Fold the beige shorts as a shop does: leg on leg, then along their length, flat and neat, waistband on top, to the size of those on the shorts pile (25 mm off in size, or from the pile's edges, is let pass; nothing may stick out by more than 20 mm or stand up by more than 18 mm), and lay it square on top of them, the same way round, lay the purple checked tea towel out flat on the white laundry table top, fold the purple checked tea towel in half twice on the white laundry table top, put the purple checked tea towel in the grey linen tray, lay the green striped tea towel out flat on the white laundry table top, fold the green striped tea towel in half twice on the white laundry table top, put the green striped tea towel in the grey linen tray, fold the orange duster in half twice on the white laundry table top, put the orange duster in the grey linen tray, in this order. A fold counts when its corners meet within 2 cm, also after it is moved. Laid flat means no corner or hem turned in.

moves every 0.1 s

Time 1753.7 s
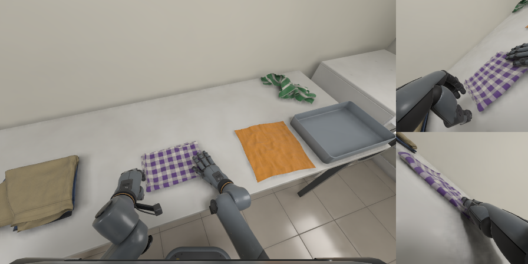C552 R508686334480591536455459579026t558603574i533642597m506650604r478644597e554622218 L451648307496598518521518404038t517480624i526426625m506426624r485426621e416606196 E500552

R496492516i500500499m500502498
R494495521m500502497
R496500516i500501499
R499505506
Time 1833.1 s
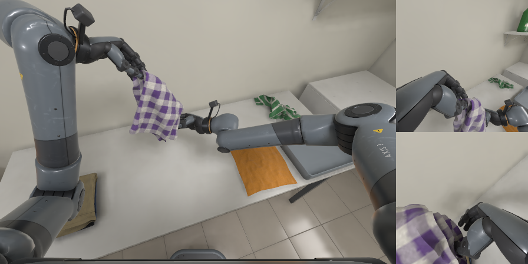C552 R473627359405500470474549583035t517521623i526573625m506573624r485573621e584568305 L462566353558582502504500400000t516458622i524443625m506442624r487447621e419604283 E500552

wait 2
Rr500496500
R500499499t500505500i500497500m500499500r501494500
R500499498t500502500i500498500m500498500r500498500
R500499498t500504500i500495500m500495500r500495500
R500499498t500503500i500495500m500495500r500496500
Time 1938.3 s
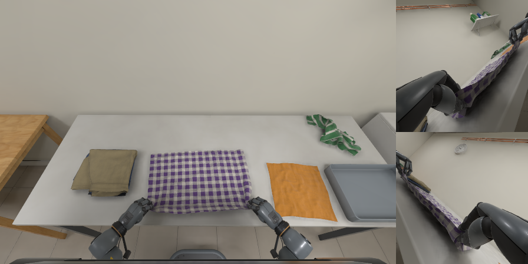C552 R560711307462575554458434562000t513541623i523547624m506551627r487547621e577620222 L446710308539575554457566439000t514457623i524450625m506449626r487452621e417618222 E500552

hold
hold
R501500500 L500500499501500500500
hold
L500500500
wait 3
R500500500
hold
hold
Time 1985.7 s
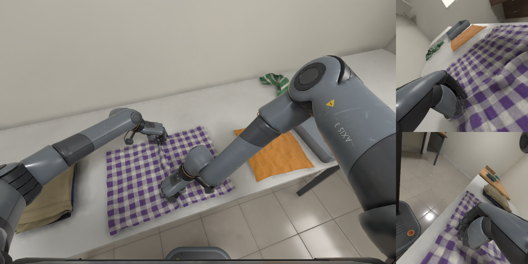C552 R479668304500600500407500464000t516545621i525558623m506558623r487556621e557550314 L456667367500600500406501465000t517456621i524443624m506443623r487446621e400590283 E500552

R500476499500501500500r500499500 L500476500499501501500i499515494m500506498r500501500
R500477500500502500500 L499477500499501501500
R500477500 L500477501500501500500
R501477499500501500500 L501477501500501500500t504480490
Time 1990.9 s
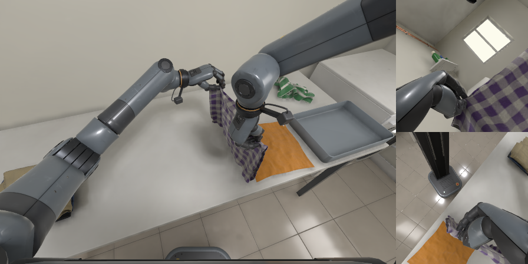C552 R544605325567571521433571478000t516546621i524558624m506558624r487554621e577493286 L522604389567571521432570478000t517456621i524442624m506443624r487447621e427590300 E500552

hold
hold
hold
hold
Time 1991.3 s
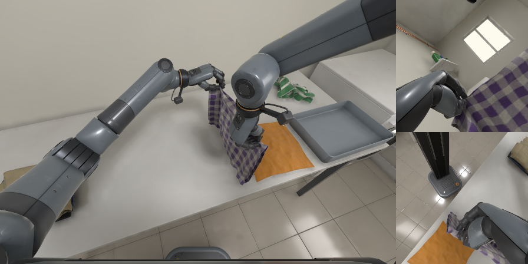C552 R544605325567571521433571478000t516546621i524558624m506558624r487554621e577493286 L522604389567571521432570478000t517456621i524442624m506443624r487447621e427590300 E500552

hold
hold
hold
hold
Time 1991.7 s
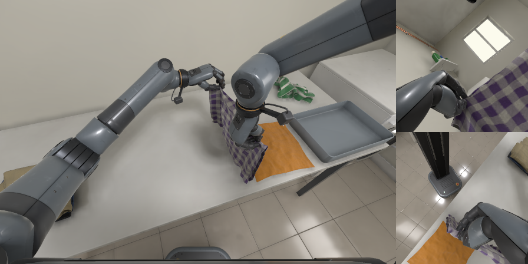C552 R544605325567571521433571478000t516546621i524558624m506558624r487554621e577493286 L522604389567571521432570478000t517456621i524442624m506443624r487447621e427590300 E500552

hold
hold
hold
hold
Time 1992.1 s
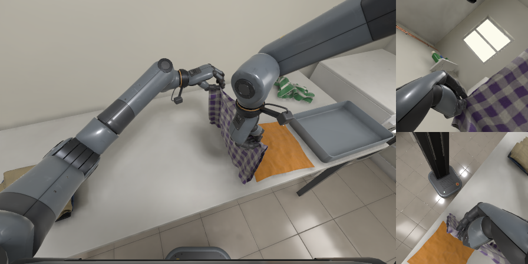C552 R544605325567571521433571478000t516546621i524558624m506558624r487554621e577493286 L522604389567571521432570478000t517456621i524442624m506443624r487447621e427590300 E500552

hold
hold
hold
hold
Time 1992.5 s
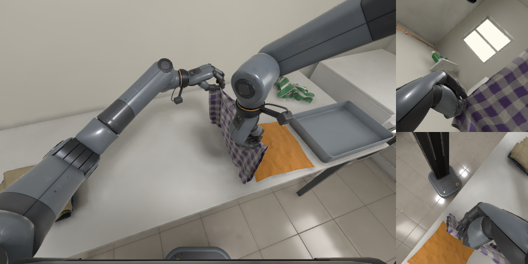C552 R544605325567571521433571478000t516546621i524558624m506558624r487554621e577493286 L522604389567571521432570478000t517456621i524442624m506443624r487447621e427590300 E500552

hold
hold
hold
hold
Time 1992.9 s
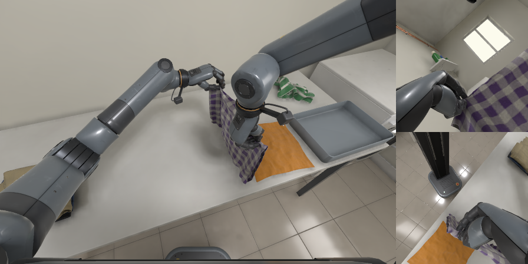C552 R544605325567571521433571478000t516546621i524558624m506558624r487554621e577493286 L522604389567571521432570478000t517456621i524442624m506443624r487447621e427590300 E500552

hold
hold
hold
hold
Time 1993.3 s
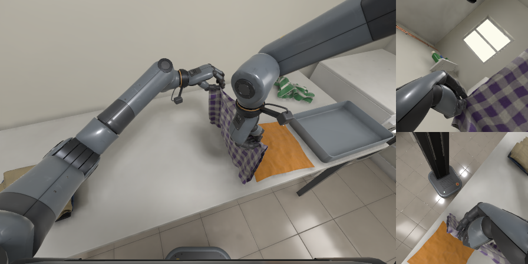C552 R544605325567571521433571478000t516546621i524558624m506558624r487554621e577493286 L522604389567571521432570478000t517456621i524442624m506443624r487447621e427590300 E500552

hold
hold
hold
hold
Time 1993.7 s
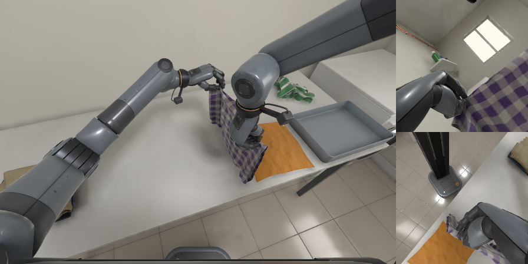C552 R544605325567571521433571478000t516546621i524558624m506558624r487554621e577493286 L522604389567571521432570478000t517456621i524442624m506443624r487447621e427590300 E500552

hold
hold
hold
hold
hold
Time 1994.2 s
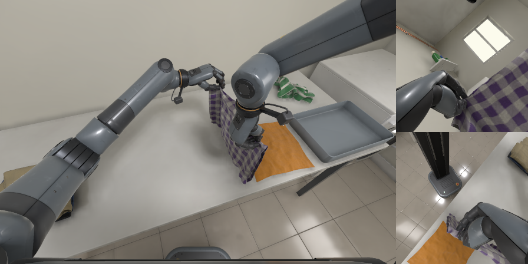C552 R544605325567571521433571478000t516546621i524558624m506558624r487554621e577493286 L522604389567571521432570478000t517456621i524442624m506443624r487447621e427590300 E500552

hold
hold
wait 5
R497502498e499502502 L497502499
R493504497e499505505 L493504497
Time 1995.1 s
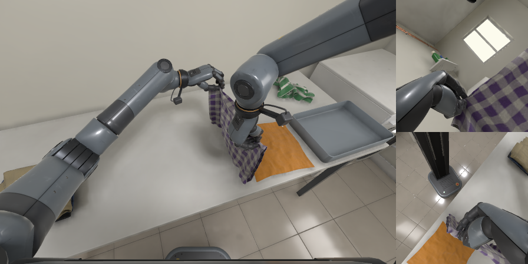C552 R543605325567571521433571478000t516546621i524558624m506558624r487554621e577493286 L521605388567571521432570478000t517456621i524442624m506443624r487447621e427590300 E500552

R489505496e499507508 L489506496
R486507495e498509511 L487506496500500499500
R485508495e497510512 L486507495
R485508495e497511511 L486508495
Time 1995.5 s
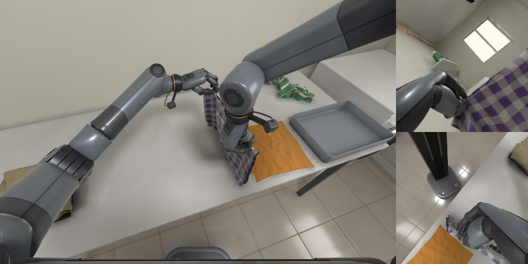C552 R537609323567571521433571478000t516546621i524558624m506558624r487554621e576497291 L516608387567571522433571478000t517456621i524442624m506443624r487447621e424592297 E500552

R485507495e497512511 L486508495
R486507495501499500500e497512511 L486507495
R486507495e496511511 L485507495
R485507494500500500500e492509510 L486507494
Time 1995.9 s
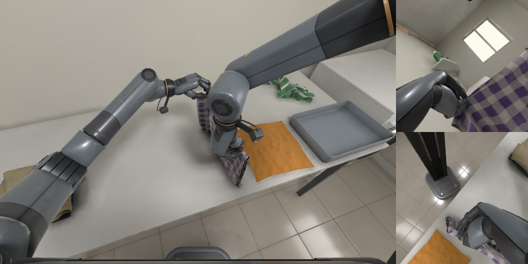C552 R531612321567571522433571478000t516546621i524558624m506558624r487554621e575501296 L509611385567571522433571478000t517456621i524442624m506443624r487447621e419595293 E500552

R484507495 L486507494
R484507495 L485506495
R485506495 L484506495
R485506494 L485506495
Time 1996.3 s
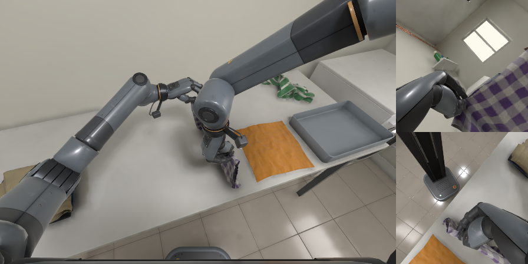C552 R524615318567570522433571478000t516546621i524558624m506558624r487554621e569503299 L502614382567571522433571478000t517456621i524442624m506443624r487447621e416596290 E500552

R485506494 L485507495
R485506495 L485506494
R485506495 L485507494
R484506495 L485506495
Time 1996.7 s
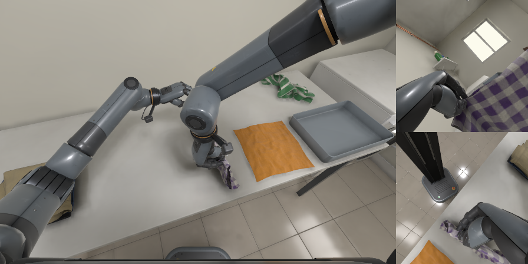C552 R517618316567570522433571478000t516546621i524558624m506558624r487554621e562505301 L496617380567571522433571478000t517456621i524442624m506443624r487447621e413598286 E500552

R484506495 L484506495
R485506494 L484506494
R486505495 L486505495
R488504496 L488504496
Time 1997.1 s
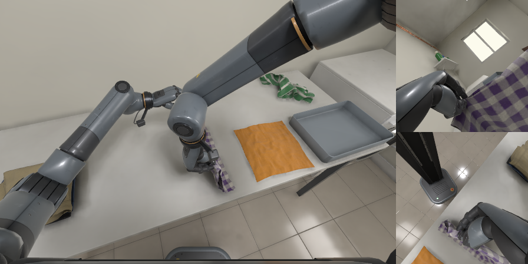C552 R510620314567570522433571478000t516546621i524558624m506558624r487554621e555507303 L489619378567571522433571478000t517456621i524442624m506443624r487447621e410599282 E500552

R491503497 L491503497
R494502498 L494502498e495499496
L497501499e496498499
hold
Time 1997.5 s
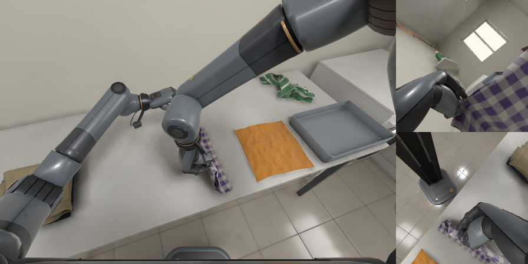C552 R508621313567571522433571478000t516546621i524558624m506558624r487554621e553508304 L487620377567571522433571478000t517456621i524442624m506443624r487447621e408599281 E500552

hold
hold
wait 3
R500500499e501503502
Re511513507
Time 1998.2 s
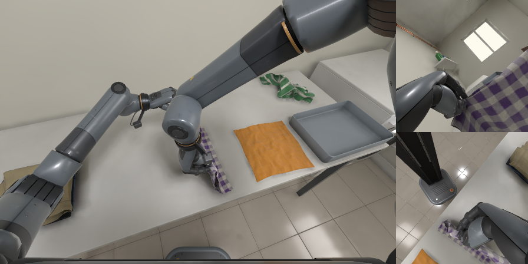C552 R508621313567571522433571478000t516546621i524558624m506558624r487554621e553508304 L487620377567571522433571478000t517456621i524442624m506443624r487447621e408599281 E500552

Re522525512
Re525531513
R501500501e524532511
Re522536510
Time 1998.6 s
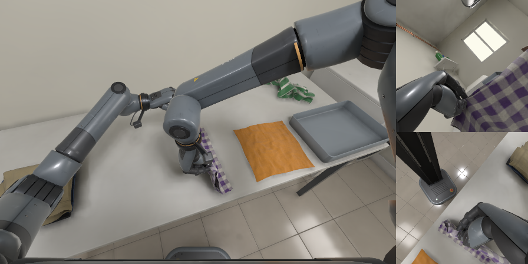C552 R508621313567571522433571478000t516546621i524558624m506558624r487554621e563520309 L487620377567571522433570478000t517456621i524442624m506443624r487447621e408599281 E500552

Re521538508
R500500500e518537505
R501500500500500499500e515541504
Re514542502
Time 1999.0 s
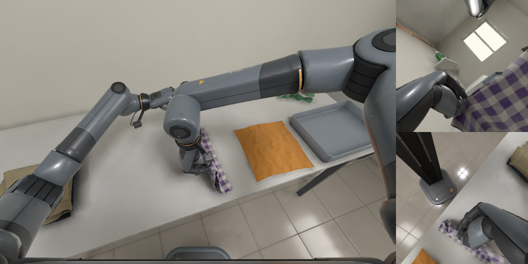C552 R508621313567571522433571478000t516546621i524558624m506558624r487554621e572538312 L487620377567571522433571478000t517456621i524442624m506443624r487447621e408599281 E500552

Re513541500
Re511543497
Re508543495
Re506543493
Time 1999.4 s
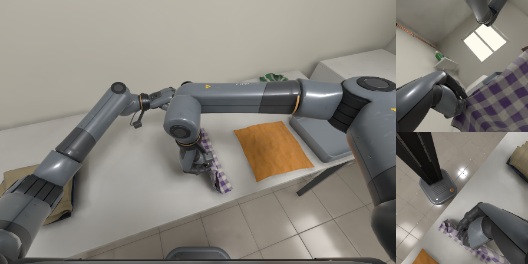C552 R508621313567571522433571478000t516546621i524558624m506558624r487554621e577557310 L487620377567571522433571478000t517456621i524442624m506443624r487447621e408599281 E500552

R499501499e501536493 L500500499
R497503499 L497503498
R494506498 L493506498
R490509496 L490509497
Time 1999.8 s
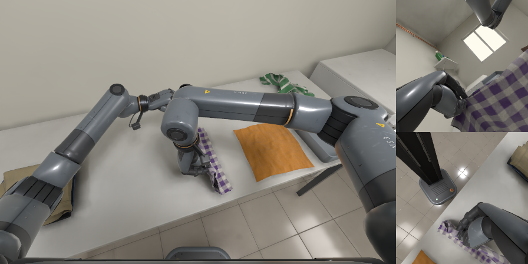C552 R506623313567571522433571478000t516546621i524558624m506558624r487554621e576566309 L485622377567571522433571478000t517456621i524442624m506443624r487447621e408599280 E500552

R487512495 L488511495
R486512495 L487512495
R487512496 L487512495
R487513496 L487512495
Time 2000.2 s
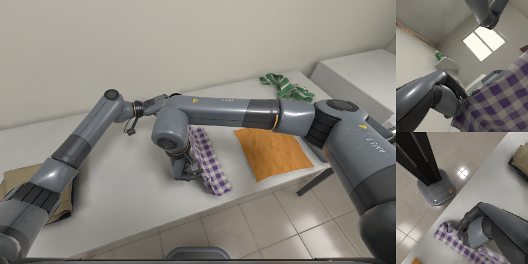C552 R500628311568570522433571478000t516546621i524558624m506558624r487554621e570569310 L479628375567571522433571478000t517456621i524442624m506443624r487447621e407601278 E500552

R487513495 L487513495
R487512495 L487512495
R487512496 L487512496
R487512495 L487512496
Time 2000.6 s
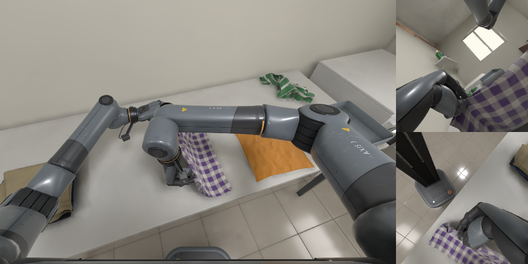C552 R494634309568570522433571478000t516546621i524558624m506558624r487554621e564572310 L473633373567571522433571478000t517456621i524442624m506443624r487447621e406602275 E500552

R487512495 L487512495
R487512496e487511497 L487512495
R487513496 L487512495
R487513495 L487512495
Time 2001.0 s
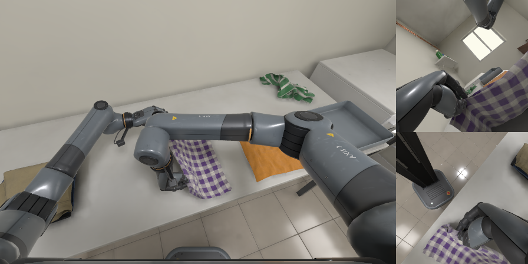C552 R489640307568570522433571478000t516546621i524558624m506558624r487554621e558577309 L467639371567571522433571478000t517456621i524442624m506443624r487447621e406603273 E500552

R487512495 L487512495
R487512495 L488512496
R487512496 L487513496
R487512496 L487512495
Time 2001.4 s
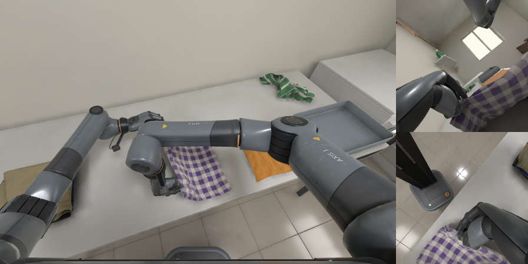C552 R483645305568570522433571478000t516546621i524558624m506558624r487554621e552579308 L462644369567571522433571478000t517456621i524442624m506443624r487447621e406604272 E500552

R487513495 L487512495
R487513495 L487513495e498499499
R487513496 L487513496e498499500
R487513496 L487513496
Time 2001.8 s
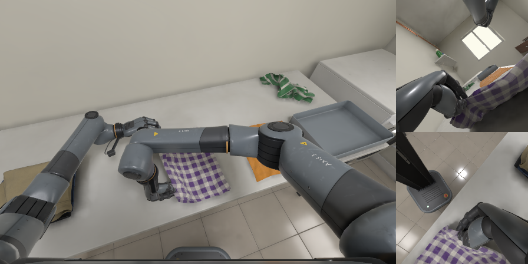C552 R477651303568570522433571478000t516546621i524558624m506558624r487554621e546582306 L456650367567571522433571478000t517456621i524442624m506443624r487447621e405604272 E500552

R487512495 L488512496500500499500
R487512495 L487512495
R487512496 L487512495
R487512496 L486512495
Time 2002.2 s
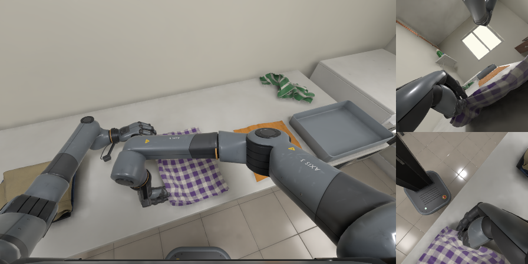C552 R471656301568570522433571478000t516546621i524558624m506558624r487554621e539584303 L450655365568570522433571478000t517456621i524442624m506443624r487447621e406604272 E500552

R487511495 L486511495
R486511495 L486511495
R486511495 L486510495
R486511495 L486510495
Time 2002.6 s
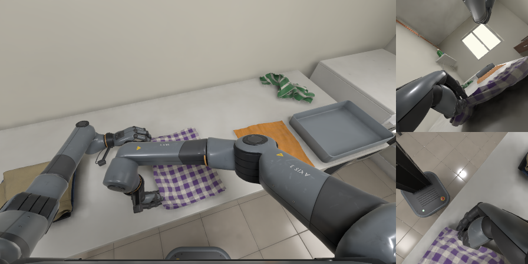C552 R465661299568570522433571478000t516546621i524558624m506558624r487554621e533586300 L444660363568570522433571478000t517456621i524442624m506443624r487447621e407604273 E500552

R485510495 L486510495
R485509495 L486509495
R485509495 L485509495
R486508495 L486508496
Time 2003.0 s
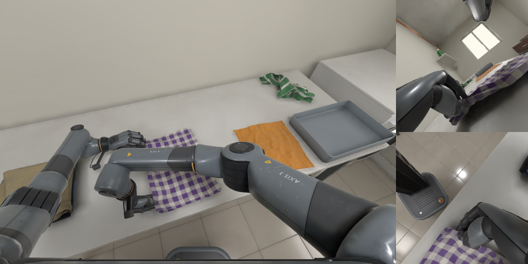C552 R458665297568570522433571478000t516546621i524558624m506558624r487554621e525588296 L437664361568570522433571478000t517456621i524442624m506443624r487447621e408602276 E500552

R489506496 L489506496
R493504498 L492504497
R496503499 L495503498
L498502499
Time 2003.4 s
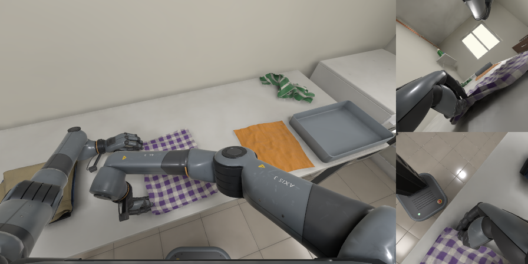C552 R455667296568570522433571478000t516546621i524558624m506558624r487554621e521588293 L434666360567570522433571478000t517456621i524442624m506443624r487447621e408601279 E500552

R500500499
hold
hold
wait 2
R503498501500501501500 L503498501500500501500
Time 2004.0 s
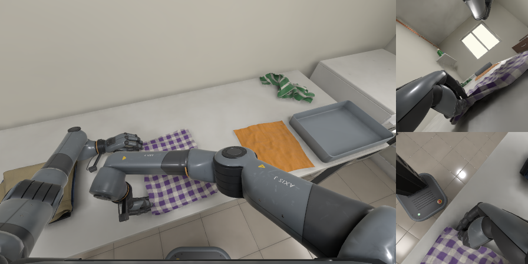C552 R455667296567570522433571478000t516546621i524558624m506558624r487554621e521588293 L434666360567570522433571478000t517456621i524442624m506443624r487447621e409601280 E500552

R507496502499501502500 L507496502499500502500
R512494504499500503500 L511494504499500502500
R515492505499500504500 L514493505499500503500e494502490
R516491505498500504500 L516492505499500503500e493501490
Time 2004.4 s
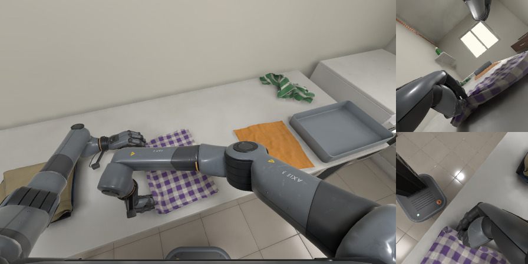C552 R460665298564574521430567478000t516546621i524558624m506558624r487554621e529588297 L438664362565573521430568477000t517456621i524442624m506443624r487447621e407602276 E500552

R516492505498500504500 L516491505499500503500e495502490
R516492505499500504500 L516491505499500503500e497502492
R516492505499500504500 L516492505499500503500e498501495
R516492505498500504500 L515492505500500503500e497500496
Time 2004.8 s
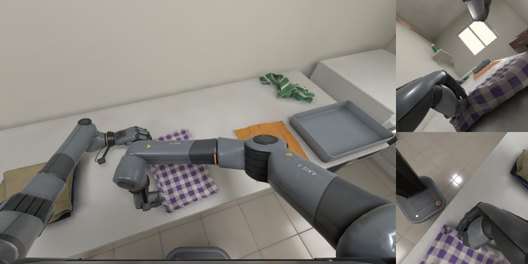C552 R467661300559578519425562476000t516546621i524558624m506558624r487554621e540588301 L445660364561577520427564476000t517456621i524442624m506443624r487447621e405603273 E500552

R516492505498500504500 L515492505499500503500e497499497
R516492505499501504500 L515492505499500503500e498499499
R515492506499501504500 L516492505499500503500
R514493505499500503500 L514493505499500503500
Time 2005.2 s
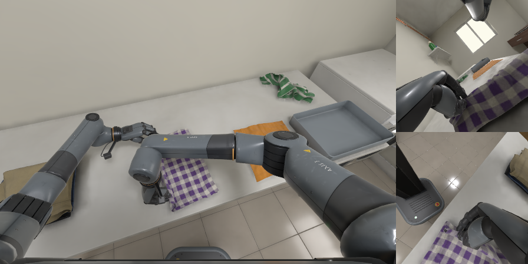C552 R473658302554583517421556475000t516546621i524558624m506557624r487554621e551587303 L452657366558580518424560475000t517456621i524442624m506443624r487447621e404603272 E500552

R512493504499500503500 L512493504500500503500
R509495503499500502500 L509495503500500502500
R506497502499500501500 L506497502
R503499501 L503498501500500501500
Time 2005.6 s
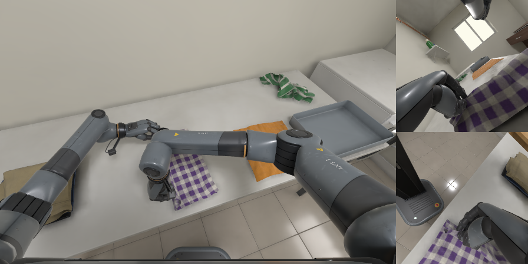C552 R477656303551585516419553474000t516546621i524558624m506557624r487554621e557586304 L456655367555582518422558475000t517456621i524442624m506443624r487447621e404602272 E500552

hold
hold
hold
L500500500
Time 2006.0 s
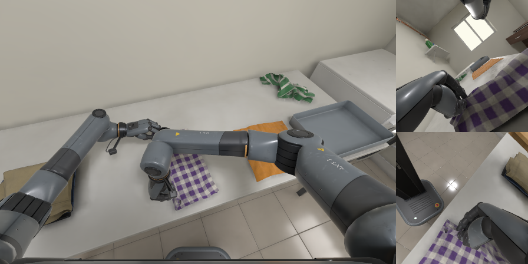C552 R478656303551585516419553474000t516546621i524558624m506557624r487554621e558586304 L456655367554582518422557475000t517456621i524442624m506443624r487447621e403602272 E500552

R494502498 L493502498
R461513487 L461513487
R429525477 L429525476
R426525475 L426525475
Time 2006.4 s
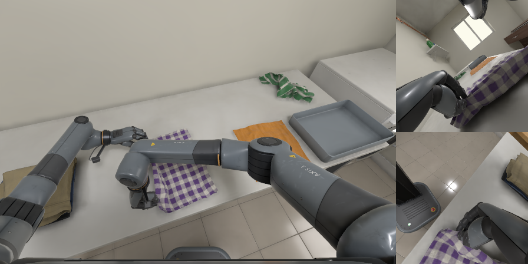C552 R461661298551585516419553474000t516546621i524558624m506557624r487554621e540589300 L439660362554582518422557475000t517456621i524442624m506443624r487447621e400602269 E500552

R443519480 L444518480499500499500e495492505
R468510488 L469509489e497492506
R489502496 L490502497e499496505
R498499499 Le500499502
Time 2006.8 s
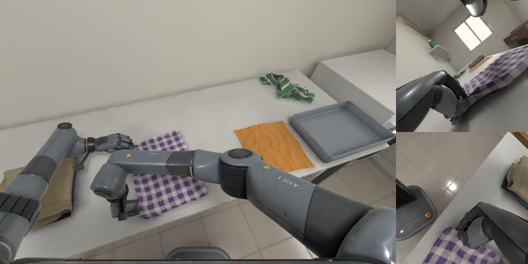C552 R445666293551584516420554474000t516546621i524558624m506557624r487554621e524590293 L423666357555582518422557474000t517456621i524442624m506443624r487447621e399599272 E500552

R499500500 L500500500
R498500499500500501500
hold
hold
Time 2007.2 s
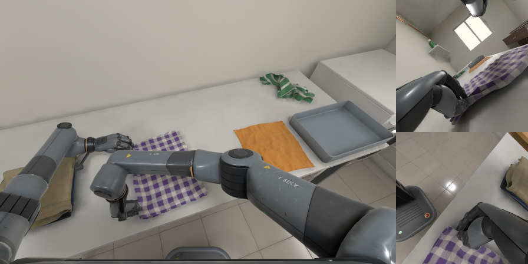C552 R445666293550585516419553474000t516546621i524558624m506557624r487554621e525590293 L424666357555582517422557474000t517456621i524442624m506443624r487447621e400599272 E500552

R501500500
L501499500
hold
R500500500
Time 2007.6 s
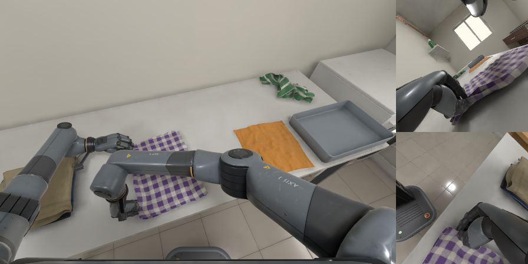C552 R445666293550585516419553474000t516546621i524558624m506557624r487554621e524590293 L423666357554582517422557474000t517456621i524442624m506443624r487447621e399599272 E500552

R504497501500500499500 L504497501
R509494503 L509494502501500499500
R515490505501500499500 L516490504501500498500
R519487506501500498500 L520487506501500498500
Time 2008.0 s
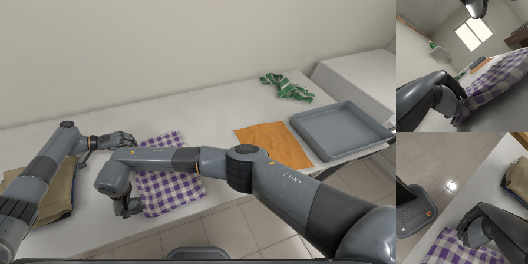C552 R449664294551584517420554475000t516546621i524558624m506557624r487554621e528590296 L427663358556581518423559475000t517456621i524442624m506443624r487447621e399600270 E500552

R521485507500499497500 L521485508501500498500
R521484507500499497500 L521485507501500498500
R520484507501500497500e515489512 L521484506501500498500
R520484506501500497500 L521483507501500498500
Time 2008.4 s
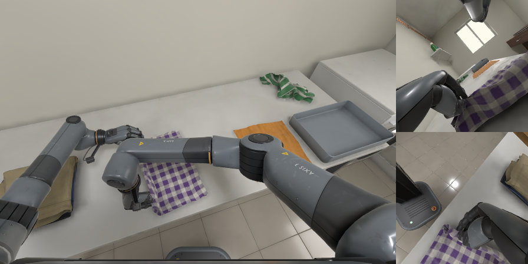C552 R459656298555582518422558475000t516546621i524558624m506557624r487554621e535587301 L438656361558579519425561476000t517456621i524442624m506443624r487447621e399601268 E500552

R519483506501500497500 L520483507501500497500
R519483506501500497500 L520483506501500497500
R519482506501500497500 L519482506501500497500e498498500
R518482506500500496500 L518482506501500497500
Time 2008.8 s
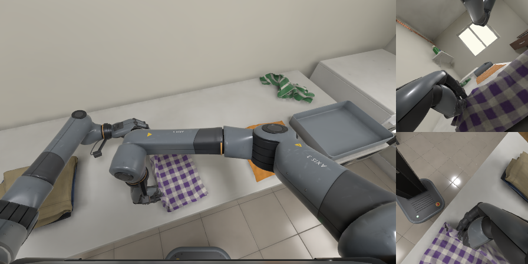C552 R467650300558579519424561475000t516546621i524558624m506558624r487554621e542583305 L446649364561577520427564476000t517456621i524442624m506443624r487447621e399601268 E500552

R517481506500500496500 L517480506501500497500
R516480505501500496500 L517480506501500497500
R516479505501500496500 L517479506502500497500
R516479505501500496500 L516478505502500497500
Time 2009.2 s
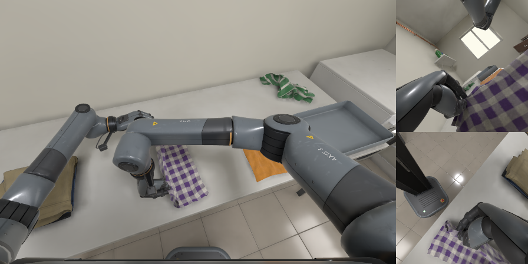C552 R475640303562575520428566476000t516546621i524558624m506558624r487554621e547578308 L454639366565573521430568478000t517456621i524442624m506443624r487447621e399601269 E500552

R516478505501500496500 L515478505501500496500
R515477504501500497500e509484507 L515478505501500496500
R515478505501500497500e507482507 L515478505501500496500
R515478505501501496500 L515478505501500497500
